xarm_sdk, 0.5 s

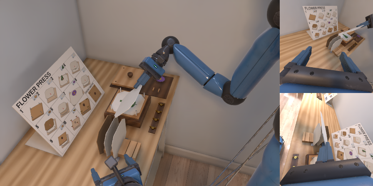R 520 -185 1041, 40 76 -51, 78 1 63, 0. L 471 206 1073, 61 -62 -50, -71 -70 0, 94. Base. Camera 265 556 1757, 23 -68 -69, -95 -31 0
right.set_servo_cartesian([520.4, -184.7, 1041.3, 128.7, -36.0, 127.0])
right.set_gripper_position(2)
left.set_servo_cartesian([471.5, 205.6, 1073.0, 179.6, -59.9, -44.8])
left.set_gripper_position(850)
base.move(0.0, 0.0, 0.0)

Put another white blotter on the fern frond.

right.set_servo_cartesian([551.6, -276.5, 971.3, 105.4, -8.0, 138.8])
right.set_gripper_position(0)
left.set_servo_cartesian([471.7, 205.5, 1072.9, 179.6, -59.9, -44.8])
base.move(0.0, -0.1, 0.0)
